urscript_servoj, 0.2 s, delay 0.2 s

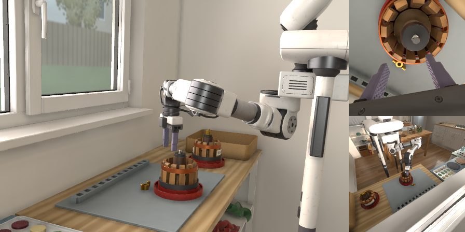R joints -65 104 83 123 74 88 72, 633 7 193, 0 -1 -100, -75 66 0, 63. Torso joints 666. Base. Camera 147 1206 494, 36 -92 -14, -93 -37 5
servoj([-1.1324, 1.8182, 1.4444, 2.1520, 1.2904, 1.5350, 1.2593])
rq_move(109)
set_torso([0.666])
set_base([0.000, 0.000, 0.0000])

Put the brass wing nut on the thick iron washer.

servoj([-1.1057, 1.8885, 1.5244, 2.0610, 1.2739, 1.4551, 0.5631])
rq_move(90)
